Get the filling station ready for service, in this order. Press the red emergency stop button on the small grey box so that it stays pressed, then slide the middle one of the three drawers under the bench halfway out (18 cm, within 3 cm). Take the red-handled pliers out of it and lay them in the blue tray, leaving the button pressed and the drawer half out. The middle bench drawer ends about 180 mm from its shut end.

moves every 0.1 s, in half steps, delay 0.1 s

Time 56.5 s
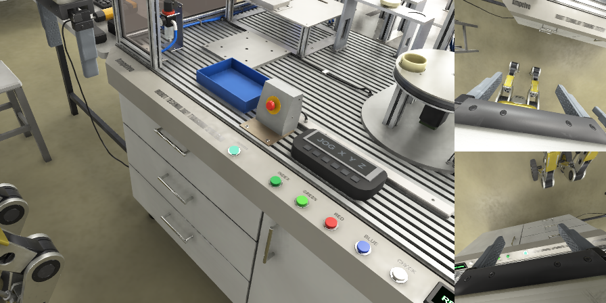C540 R445574388500600500432500574110e434518317 L409563453500600500568500426110e355521499

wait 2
R502502502502504502500
R503502507508512503500
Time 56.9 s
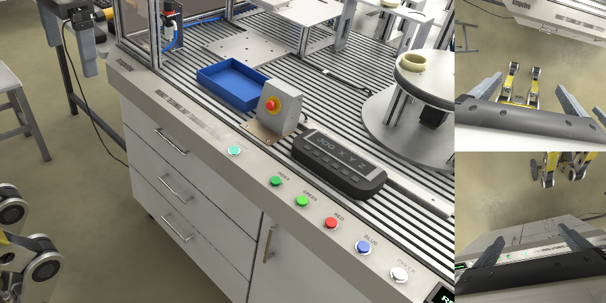C540 R445574388500600501433499574110e434518317 L409563453500600500568500426110e355521499

R504504511511520506500
R508504515515528508500e498510490
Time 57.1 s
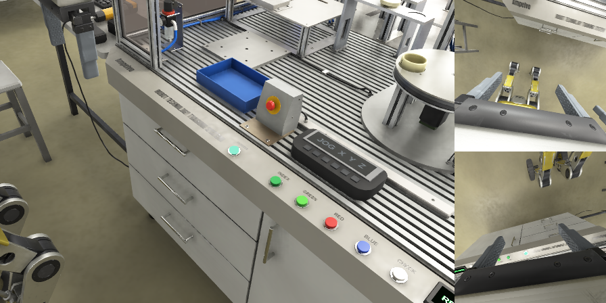C540 R446575389498600505439495579110e434520316 L409563453500600500568500426110e355521499

R511506522520536511500e496512487
R514506526524544516500e499520484
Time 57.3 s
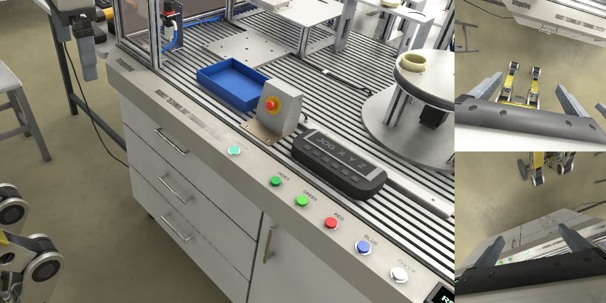C540 R447575392494599512450487586110e434521314 L409563453500600500568500426110e355521499

R518506529527550520500e501528482
R523504534529556523500e501532482
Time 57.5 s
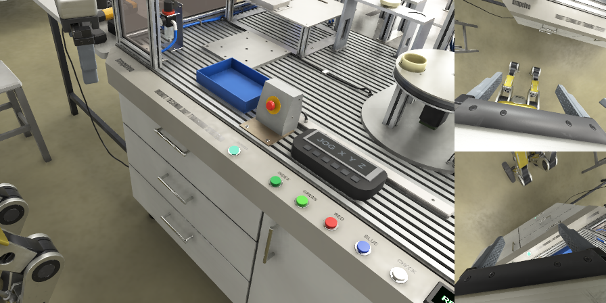C540 R449576395490597523468475591110e434524313 L409563453500600500568500426110e355521499

R527504537530562527500e501534482
R534502540533566534500e503538482
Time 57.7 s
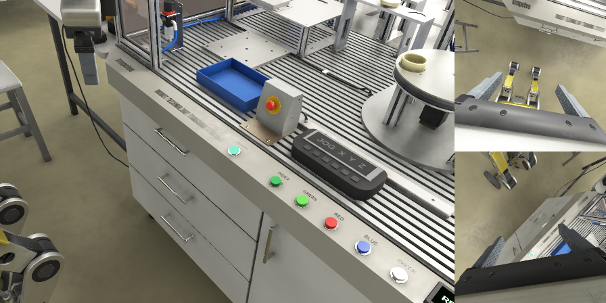C540 R451576398488594533486466593110e434525312 L409563453500600500568500426110e355521499

R540502541534570540500e505542483
R548502540533574546500e508548485
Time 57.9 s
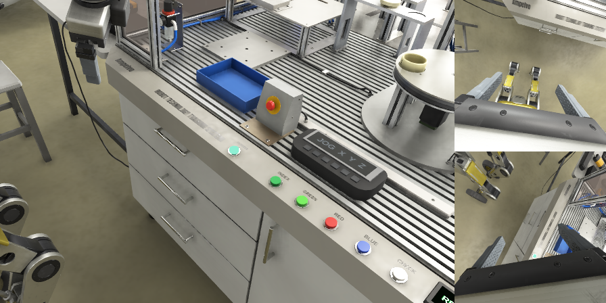C540 R455577402486587548515454588110e434529310 L409563453500600500568500426110e355521499

R552502541534576552500e509546491
R559504540533576558500e511546494
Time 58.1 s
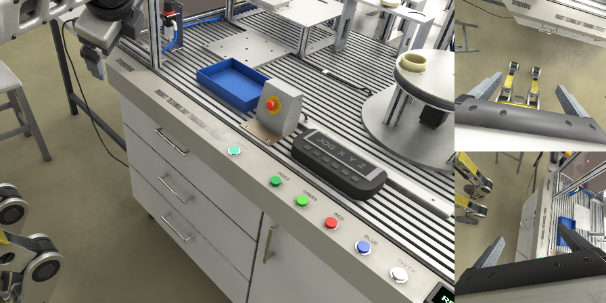C540 R461577408486575565554451568110e436537308 L409563453500600500568500426110e355521499

R565510538533576564500e513546496
R569514537534574568500e516548500
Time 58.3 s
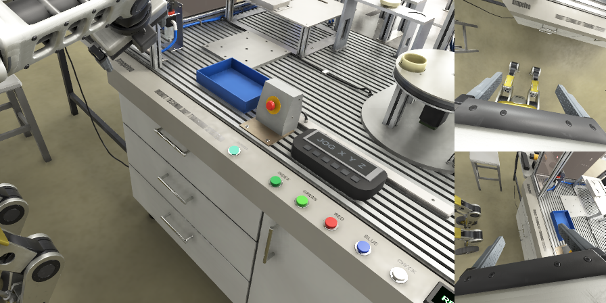C540 R466577411488566574575457550110e436540308 L409563453500600500568500426110e355521499

R574520534533572572500e518550503
R574526530531570574500e519546507
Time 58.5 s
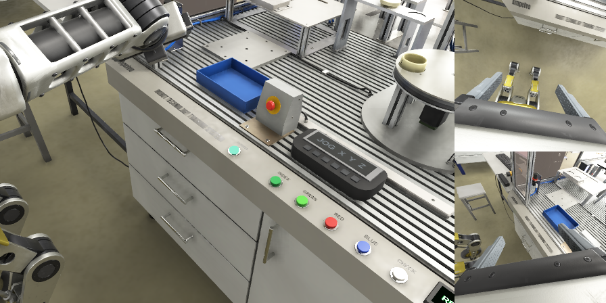C540 R476580416496551586597482515110e439548308 L409563453500600500568500426110e355521499

R573536528529568575500e522540514
R573542526529564575500e524536518
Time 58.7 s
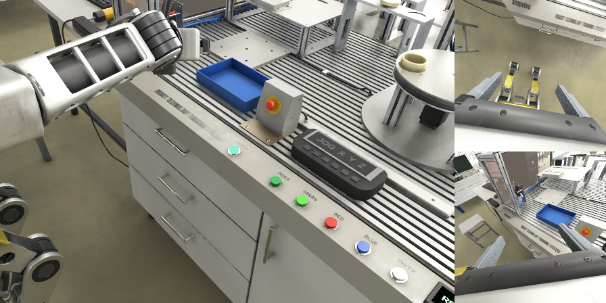C540 R482582418503544590600503496110e441550309 L409563453500600500568500426110e355521499

R570548521527562573500e525534520
R566554518525558571500e523532522
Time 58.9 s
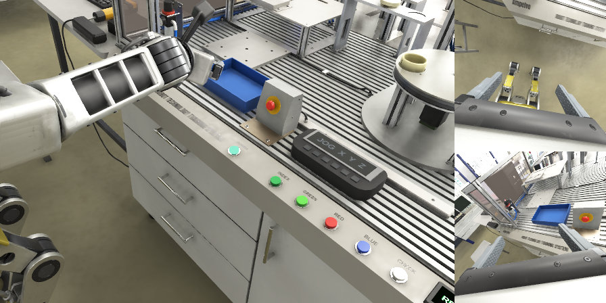C540 R491589422515536592587539470110e444556312 L409563453500600500568500426110e355522499

R560558516524556567500e525530524
R557560513523554562500e524522528 Le498498502
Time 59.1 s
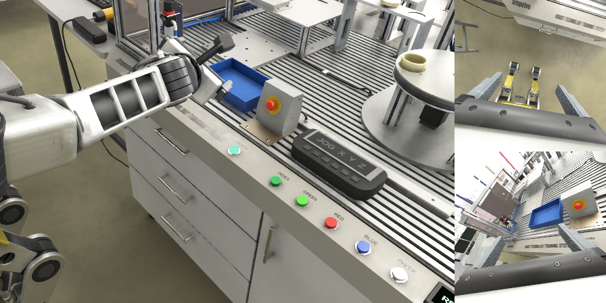C540 R498595424525534591567562459110e447560315 L409563453500600500568500426110e355521499

R551560510523550558500e526516526
R552560506524550556500
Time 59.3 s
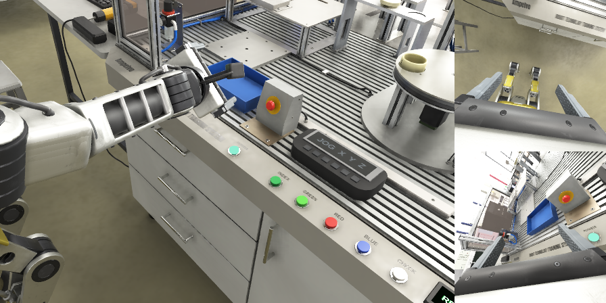C540 R502599425532533589551573455110e448561316 L409563453500600500568500426110e355521499

R547562499519546549500
R539554494516540541500e520502525
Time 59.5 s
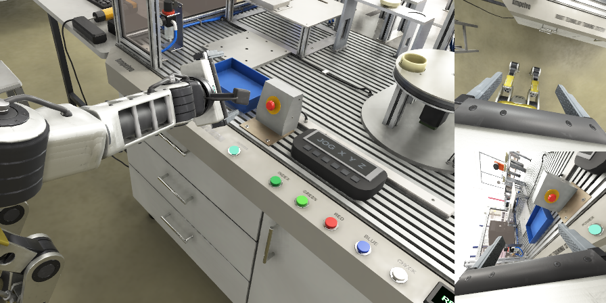C540 R509607426543534584520587455110e452563321 L409563453500600500568500426110e355521499

R535546493515538533500e518500525
R531538493514534528500e517498523
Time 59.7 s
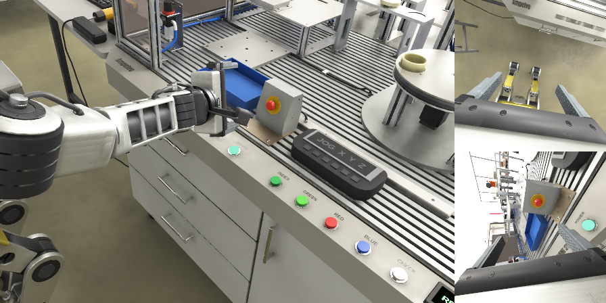C540 R513612425550535579503591458110e454563324 L409563453500600500568500426110e355521499

R528536490512530524500e515500523
R526526490511528518500e513498520
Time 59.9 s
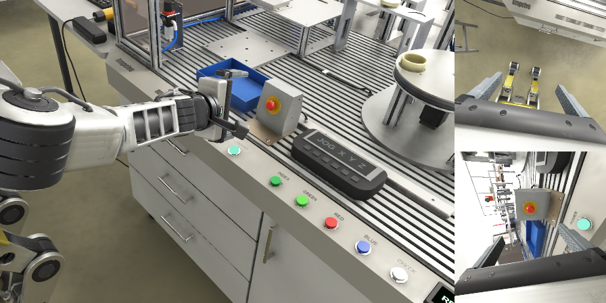C540 R516616424555536575489592463110e455563326 L409563453500600500568500426110e355521499

R522522491510524514500e511498518
R518516491508518511500e508498513
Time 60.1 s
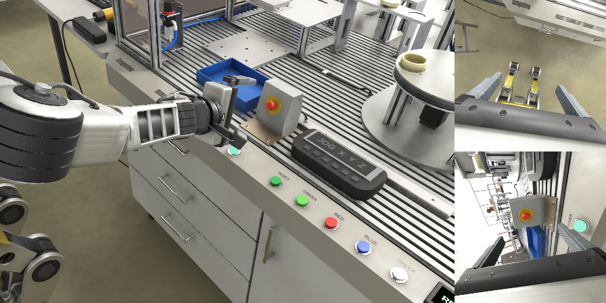C540 R518618424560537571481593468110e457563328 L409563453500600500568500426110e355521499

R513512492507512509500e506500511
R509508495503508505500e505500509
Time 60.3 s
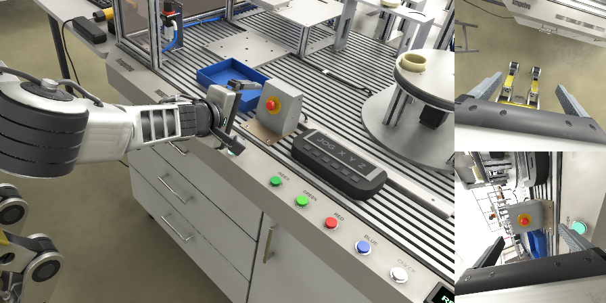C540 R520619423562537569476593472110e457563329 L409563453500600500568500426110e355521499

R504504499502504502500e502498502
hold
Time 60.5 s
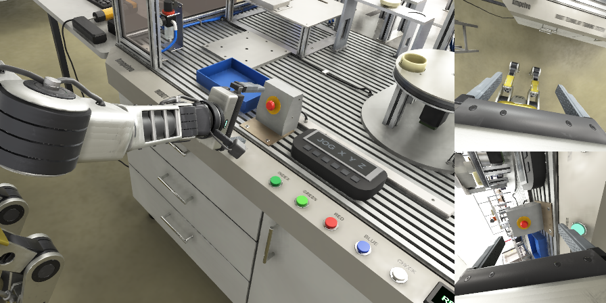C540 R520620422563537568475593473110e457562330 L409563453500600500568500426110e355521499

hold
hold
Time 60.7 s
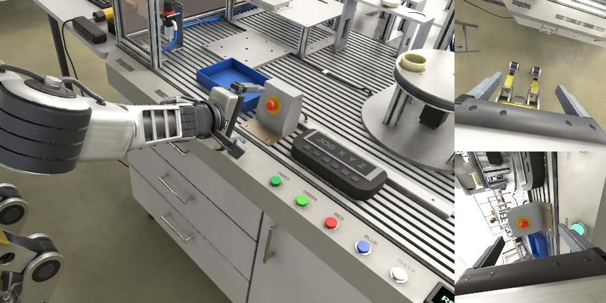C540 R520620422563537568474593473110e457562330 L409563453500600500568500426110e355521499

hold
R512500514500500500460
R526502530498500500460
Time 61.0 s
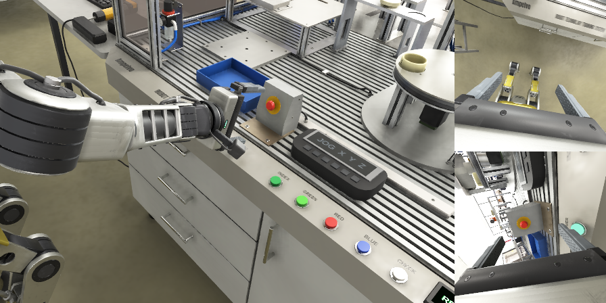C540 R521620423563537568474593473110e458563331 L409563453500600500568500426110e355521499

R530502539498498500460
R531502537500498500460
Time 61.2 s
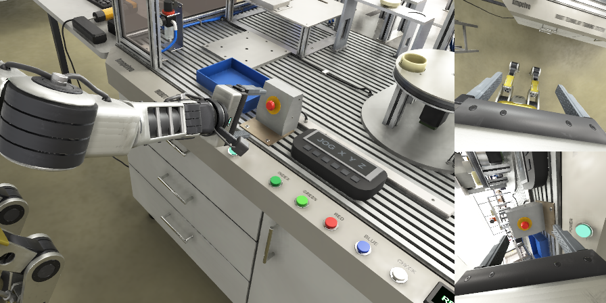C540 R524620427563538568475593472066e460563336 L409563453500600500568500426110e355521499

R526504528500498500460
R521506521500500500462
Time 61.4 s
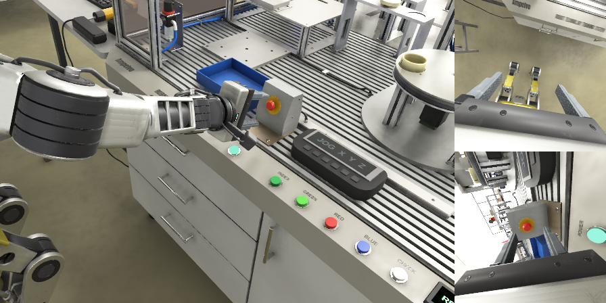C540 R527620431562538569475593472026e461564339 L409563453500600500568500426110e355521499

R519506519
R519506519
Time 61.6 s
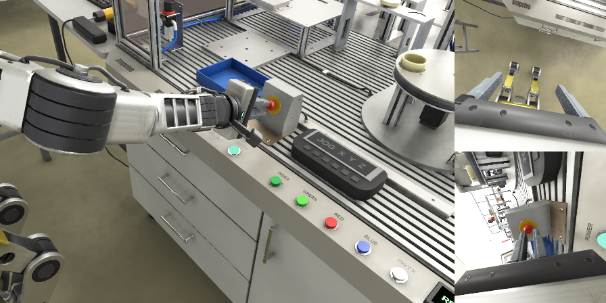C540 R529621433562538569475593472000e462565342 L409563453500600500568500426110e355521499

R520506517
R518506515
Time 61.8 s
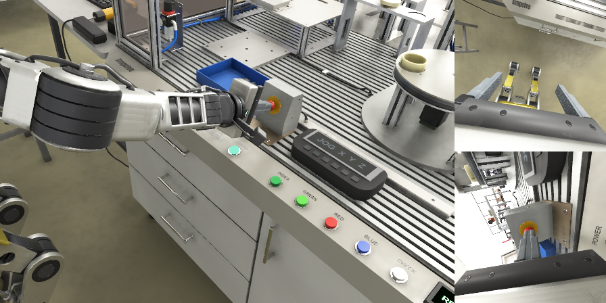C540 R531621434562538569475593472000e463566344 L409563453500600500568500426110e355521499

R518508517
R514506512
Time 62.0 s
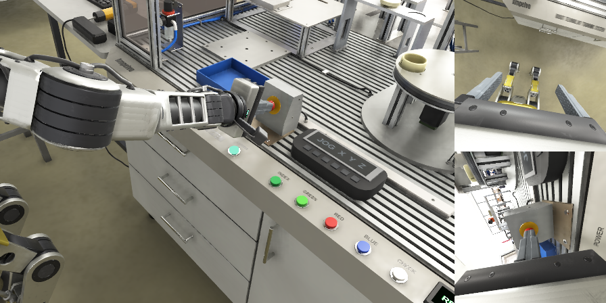C540 R531622435562538569475593472000e463567345 L409562453500600500568500426110e355521499

R489496492
R466488470500498500500
